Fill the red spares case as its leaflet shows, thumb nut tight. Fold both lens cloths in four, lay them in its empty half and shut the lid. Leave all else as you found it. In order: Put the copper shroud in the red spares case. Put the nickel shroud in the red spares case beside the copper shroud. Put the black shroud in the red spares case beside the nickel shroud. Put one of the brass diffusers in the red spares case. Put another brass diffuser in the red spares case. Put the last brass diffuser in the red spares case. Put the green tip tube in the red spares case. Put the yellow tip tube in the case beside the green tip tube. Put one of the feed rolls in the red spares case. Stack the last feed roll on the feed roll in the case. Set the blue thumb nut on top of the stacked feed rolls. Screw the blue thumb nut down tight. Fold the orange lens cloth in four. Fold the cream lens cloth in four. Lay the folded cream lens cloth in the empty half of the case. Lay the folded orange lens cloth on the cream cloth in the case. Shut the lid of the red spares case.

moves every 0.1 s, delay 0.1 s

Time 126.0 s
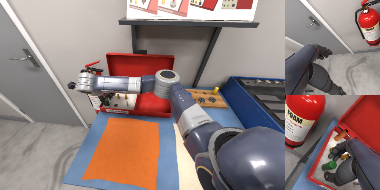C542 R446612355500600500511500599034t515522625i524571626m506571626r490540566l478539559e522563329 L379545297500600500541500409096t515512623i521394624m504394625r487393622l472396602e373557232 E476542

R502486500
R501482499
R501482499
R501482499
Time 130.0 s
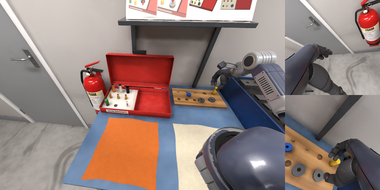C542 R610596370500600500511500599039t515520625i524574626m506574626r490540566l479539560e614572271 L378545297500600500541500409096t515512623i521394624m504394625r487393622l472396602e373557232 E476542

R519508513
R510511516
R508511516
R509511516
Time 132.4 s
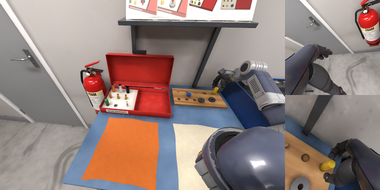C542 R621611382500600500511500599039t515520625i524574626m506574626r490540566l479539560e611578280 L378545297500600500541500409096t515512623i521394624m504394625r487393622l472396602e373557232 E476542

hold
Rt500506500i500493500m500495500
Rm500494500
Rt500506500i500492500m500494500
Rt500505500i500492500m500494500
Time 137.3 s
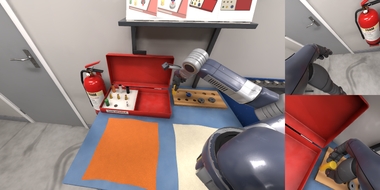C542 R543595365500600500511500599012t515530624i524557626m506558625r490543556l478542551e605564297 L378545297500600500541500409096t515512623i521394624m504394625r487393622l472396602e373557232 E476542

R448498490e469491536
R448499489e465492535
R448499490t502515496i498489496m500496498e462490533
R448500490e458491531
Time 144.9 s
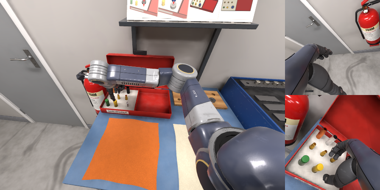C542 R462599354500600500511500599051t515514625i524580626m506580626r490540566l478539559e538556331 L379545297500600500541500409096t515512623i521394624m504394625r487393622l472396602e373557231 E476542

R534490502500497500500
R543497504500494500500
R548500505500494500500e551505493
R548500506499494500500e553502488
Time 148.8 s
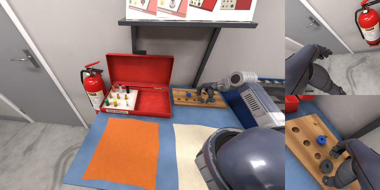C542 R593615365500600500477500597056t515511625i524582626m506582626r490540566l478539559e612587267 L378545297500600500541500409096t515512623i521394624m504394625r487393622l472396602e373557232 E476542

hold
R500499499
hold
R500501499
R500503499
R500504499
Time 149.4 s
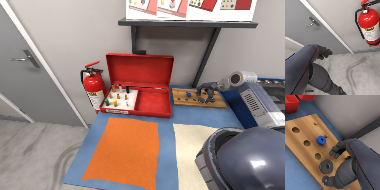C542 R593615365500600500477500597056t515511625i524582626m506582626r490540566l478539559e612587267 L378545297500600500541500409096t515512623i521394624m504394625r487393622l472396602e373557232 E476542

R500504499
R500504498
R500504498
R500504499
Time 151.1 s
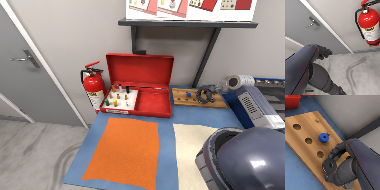C542 R593619365500600500477500597035t515521625i524570626m506571626r490540566l478539559e611589266 L378545297500600500541500409096t515512623i521394624m504394625r487393622l472396602e373557232 E476542

Rt501510498i499496499m500495498r500500498l501501499
Rt501516497i499495498m500493497r500500497l501501497
Rt501512498i499496499m500495498
Ri500495499r500500497l501500497
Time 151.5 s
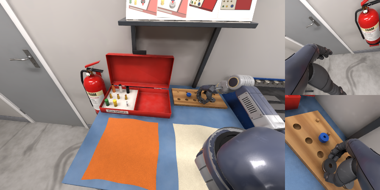C542 R593619365500600500477500597033t515521624i524570626m506570625r490540564l479539558e611589266 L378545297500600500541500409096t515512623i521394624m504394625r487393622l472396602e373557232 E476542

Rr500500497
Rl500500498
Rr500500497l500500498
hold
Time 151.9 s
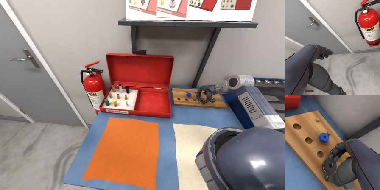C542 R593619365500600500477500597033t515522624i524569625m506570625r490540560l479540554e611589266 L378545297500600500541500409096t515512623i521394624m504394625r487393622l472396602e373557232 E476542

Rr500501497l500501498
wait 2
R500497499r500501499l500501499
R500494499
R500492499
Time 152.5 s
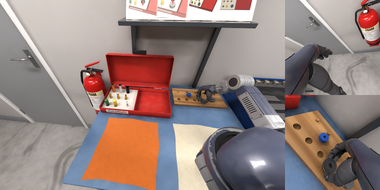C542 R593619365500600500477500597033t515522624i524570625m506570625r490541557l478541552e611589266 L378545297500600500541500409096t515512623i521394624m504394625r487393622l472396602e373557232 E476542

R500492499t501512498i499495499r499501499l500501499
R500492499
R500493499t501513497i499494498m500494498r500501499
Rt501515497i499493498m500493498
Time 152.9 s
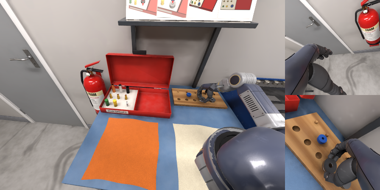C542 R593616365500600500477500597033t515522624i524570625m506570625r490542556l478542551e612588267 L378545297500600500541500409096t515512623i521394624m504394625r487393622l472396602e373557232 E476542

R499498499
Rm499492498
hold
R499497498
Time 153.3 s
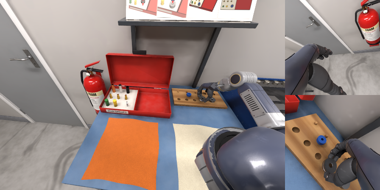C542 R593616365500600500477500597033t515522624i524569625m506570625r490543556l478542551e612588267 L378545297500600500541500409096t515512623i521394624m504394625r487393622l472396602e373557232 E476542

R493490495
R486482492
R483478490e504488499
R481479490500499500500e504488500
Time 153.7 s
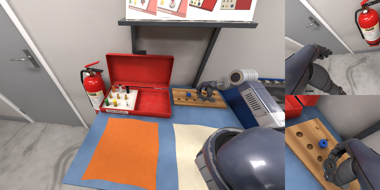C542 R588609362500600500477500597033t515522624i524569625m506570625r490543556l478542551e613585267 L378545297500600500541500409096t515512623i521394624m504394625r487393622l472396602e373557232 E476542

R473486491500495500500e501493505
R464492492500491500500e499498508
R460495492500489500500e499499509
R459496492500488500500e498499513
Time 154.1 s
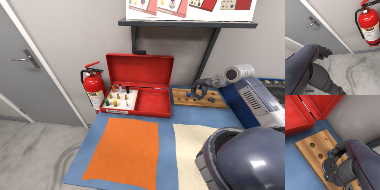C542 R574605359500600500466500594033t515522624i524569625m506570625r490543556l478542551e613583269 L378545297500600500541500409096t515512623i521394624m504394625r487393622l472396602e373557232 E476542

R459496492500488500500e498498514
R460496492500488501500e497499515
R460496492500488501500e496498517
R460495492500489500500e496497519
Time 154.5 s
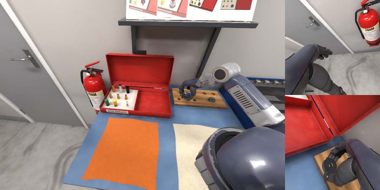C542 R558604356500600500451500587032t515522624i524569625m506570625r490543556l478542551e612582273 L378545297500600500541500409096t515512623i521394624m504394625r487393622l472396602e373557232 E476542

R459495492500489500500e495496521
R459496492500489500500e493497523
R455497495500493500500e491494528
R452498497e488491533
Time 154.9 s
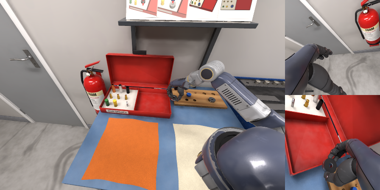C542 R540603353501600500438500578032t515522624i524569625m506570625r490543556l478542551e610581282 L378545297500600500541500409096t515512623i521394624m504394625r487393622l472396602e373557232 E476542

R449499498e485489536
R449499498
R449499498
R450499498
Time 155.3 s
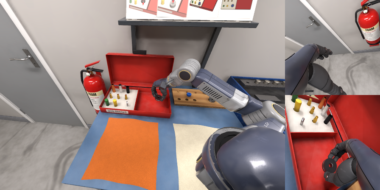C542 R515602353501600500437501578032t515522624i524569625m506570626r490543556l478542551e600575302 L378545297500600500541500409096t515512623i521394624m504394625r487393622l472396602e373557231 E476542

R450499498e467490537
R450499497e464489535
R450499498e463490532
R452500498e462492528
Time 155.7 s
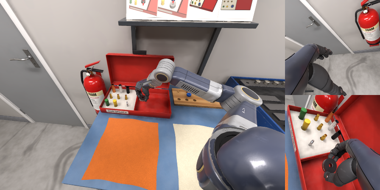C542 R496603352501600500437501578032t515522624i524569625m506570625r490543556l478542551e589572314 L378545297500600500541500409096t515512623i521394624m504394625r487393622l472396602e373557231 E476542

R465501499
R479504499
R486506499
R486506499
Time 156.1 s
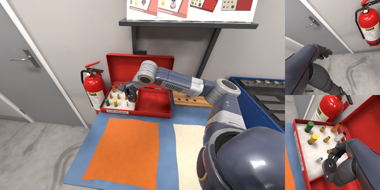C542 R482605352501600500437501578032t515522624i524569625m506570626r490543556l478542551e576570323 L379546297500600500541500409096t515512623i521394624m504394625r487393622l472396602e373557231 E476542

R486505499
R487505500
R492503499
hold
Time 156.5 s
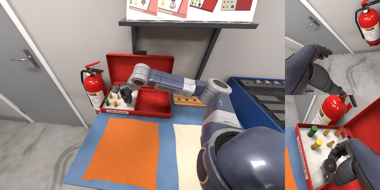C542 R476607352501600500437501578032t515522624i524569625m506570626r490543556l478542551e570571325 L379546297500600500541500409096t515512623i521394624m504394625r487393622l472396602e373557231 E476542

hold
hold
Rt500515497m501493498
hold
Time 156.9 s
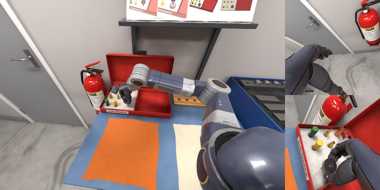C542 R476607352500600500437500578032t515522624i524569625m506570626r490543556l478542551e570571326 L379546297500600500541500409096t515512623i521394624m504394625r487393622l472396602e373557231 E476542

hold
R501500500
hold
hold
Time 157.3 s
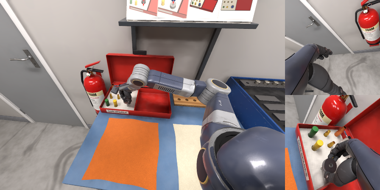C542 R476608352500600500437500578033t515522624i524569625m507570626r490543556l478542551e570572326 L379546297500600500541500409096t515512623i521394624m504394625r487393622l472396602e373557231 E476542

hold
R501500499
R501502499
R501503499
R501503499
R500503499t502516497i498493499
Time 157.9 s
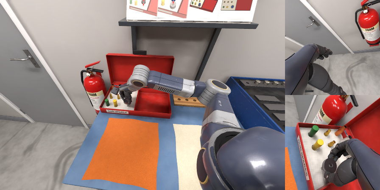C542 R476609352500600500437500578033t515522624i524569625m507570626r490543556l478542551e570572325 L379546297500600500541500409096t515512623i521394624m504394625r487393622l472396602e373557231 E476542

R500503499
R501504499e501500500
R501504499e501500500
R501503499e500501500
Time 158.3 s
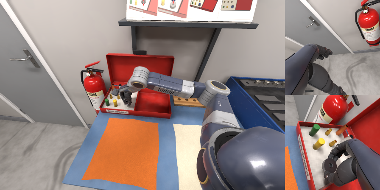C542 R476610352500600500437500578033t515522625i523570626m507570626r490543556l478542551e570572325 L379545297500600500541500409096t515512623i521394624m504394625r487393622l472396602e373557231 E476542

R501503499
R501503499
R500503499
R500504499
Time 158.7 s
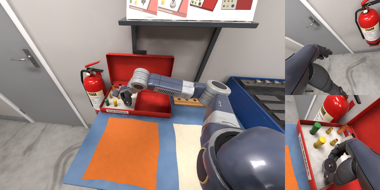C542 R476612352500600500437500578033t515522625i523570626m507570626r490543556l478542551e570573325 L379545297500600500541500409096t515512623i521394624m504394625r487393622l472396602e373557231 E476542

R501504499
R501503500
R501503499
R500503499
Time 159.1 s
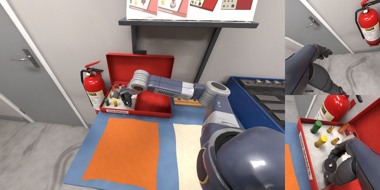C542 R476614352500600500437500578033t515522625i523570626m507570626r490543556l478542551e570574325 L379545297500600500541500409096t515512623i521394624m504394625r487393622l472396602e373557231 E476542

R501503499
R501503499
R501504499
R500504499
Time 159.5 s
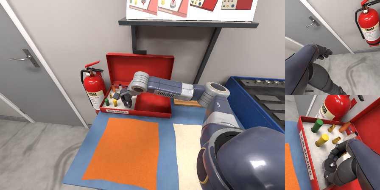C542 R476615352500600500437500578033t515522625i523570626m507570626r490543556l478542551e571575325 L379545297500600500541500409096t515512623i521394624m504394625r487393622l472396602e373557231 E476542

R501504499
R501502499
hold
hold
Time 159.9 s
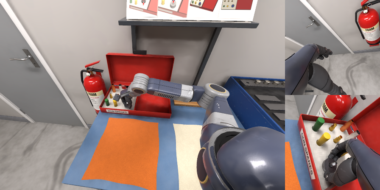C542 R476617352500600500437500578033t515521625i523570626m507570626r490543556l478542551e571576325 L379545297500600500541500409096t515512623i521394624m504394625r487393622l472396602e373557231 E476542

R500500500t500508499i500496500m500496499
Rt500501500i500500501m500499500
Rt500499500i500502500m500502500
Rt500498500i500503500m500503500
Rt500497500i500504500m500504500
R501500499t500495500i500507500m500507500r500499502l500499501
Ri500508499r500497503l501497503
Rt500498499m499505499r500498506l500498504
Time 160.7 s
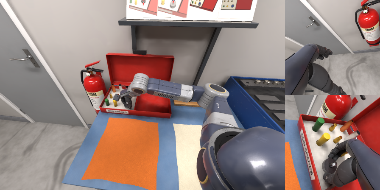C542 R476617352500600500437500578044t515517625i523575626m507576626r490542557l478541551e571577325 L379545297500600500541500409096t515512623i521394624m504394625r487393622l472396602e373557231 E476542

Rr500499504l501499506
Ri500499500r500500503l501499505
Rm500499500r500500502
Ri500498500m500498500r500500502l500500502
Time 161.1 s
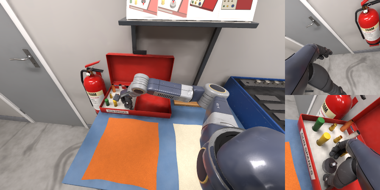C542 R476617352500600500437500578048t515516624i523579625m506580625r490540562l479539558e571577325 L379545297500600500541500409096t515512623i521394624m504394625r487393622l472396602e373557231 E476542

Rr500500502
Rr500500502l500500501
Rr500500502
R501496499
R501489499
R501485499
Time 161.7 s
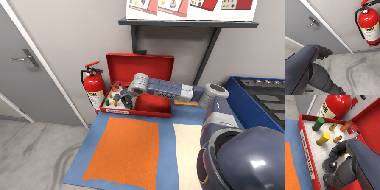C542 R476617352500600500437500578047t515516624i523578625m506578625r490540565l479539559e571576325 L379545297500600500541500409096t515512623i521394624m504394625r487393622l472396602e373557231 E476542

R500484499e500490502
R500483500e500489502
R501484500e499490502
R506485499t500495500i500505500m500504500
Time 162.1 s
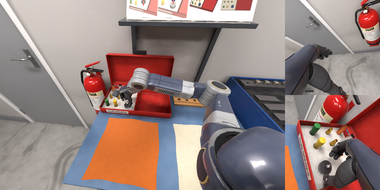C542 R476610352500600500437500578047t515516624i523578625m506578625r490540566l479539559e570572325 L379546297500600500541500409096t515512623i521394624m504394625r487393622l472396602e373557231 E476542

R515487499
R522489499
R524490498
R531492499500502500500
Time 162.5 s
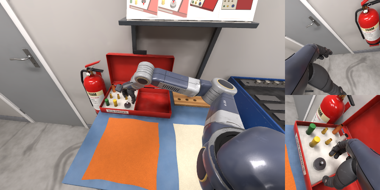C542 R481605352500600500437500578055t515512624i523582625m506582625r490540566l479539559e575570324 L379545297500600500541500409096t515512623i521394624m504394625r487393622l472396602e373557231 E476542

R542496500500507500500e533501480
R550499500500510500500e537502474
R553500500500511500500e537504470
R552500500500511500500e534505468
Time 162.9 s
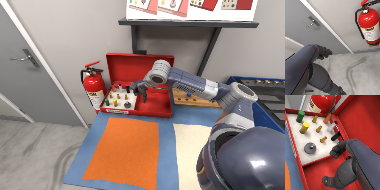C542 R498603352500600500445500583056t515511624i523582625m506582625r490540566l479539559e588571315 L379545297500600500541500409096t515512623i521394624m504394625r487393622l472396602e373557231 E476542

R552500500499510500500e529506467
R552499500499510500500e527506465
R552500500500511499500e525506464
R552500499500511499500e522505463
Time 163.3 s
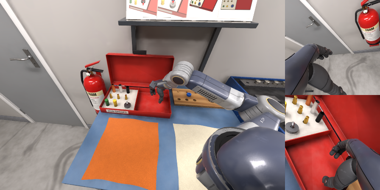C542 R521603353500600500458500591056t515511624i523582625m506582625r490540566l479539559e602574300 L378545297500600500541500409096t515512623i521394624m504394625r487393622l472396602e373557231 E476542

R552499499500511500500e519505462
R552499500500511500500e515505464
R552500500500510500500e512506464
R550501502500509499500e509505469
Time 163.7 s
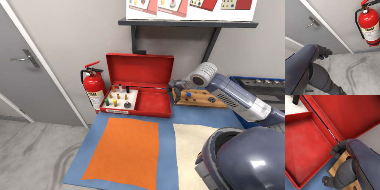C542 R543603353500600500474500597056t515511624i523582625m506582625r490540566l479539559e611576283 L378545297500600500541500409096t515512623i521394624m504394625r487393622l472396602e373557232 E476542

R548502506500507499500e505505476
R546503509500505500500e502506482
R546504510500505500500e502505484
R546504510500505500500e502503486
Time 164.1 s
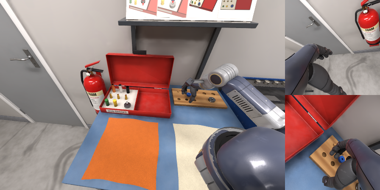C542 R565604356500600500485500599056t515511624i523582625m506582625r490540566l479539559e614579271 L378545297500600500541500409096t515512623i521394624m504394625r487393622l472396602e373557232 E476542

R546504510500504500500e501504489
R546504510500504499500e500503494
R545504510501505499500e500501496
R545504509501505500500e500500497
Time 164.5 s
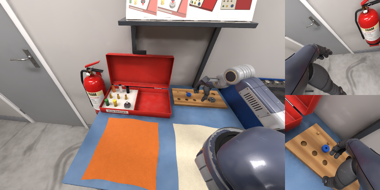C542 R585606360500600499492501600056t515511624i523582625m506582625r490540566l479539559e614581266 L378545297500600500541500409096t515512623i521394624m504394625r487393622l472396602e373557232 E476542

R546504509500505500500
R539506508
R526511505500502499500
R517514503
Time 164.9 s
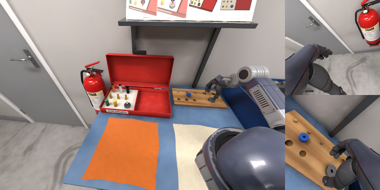C542 R604609365500600500498500600056t515511624i523582625m506582625r490540566l479539559e614581266 L378545297500600500541500409096t515512623i521394624m504394625r487393622l472396602e373557232 E476542

R514515503
R511512502
hold
hold
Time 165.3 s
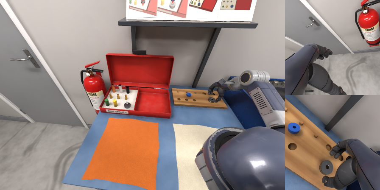C542 R611615367500600499499501600056t515511624i523582625m506582625r490540566l479539559e613585266 L378545297500600500541500409096t515512623i521394624m504394625r487393622l472396602e373557232 E476542

R500498499501500500500
R500499499
hold
R500500499
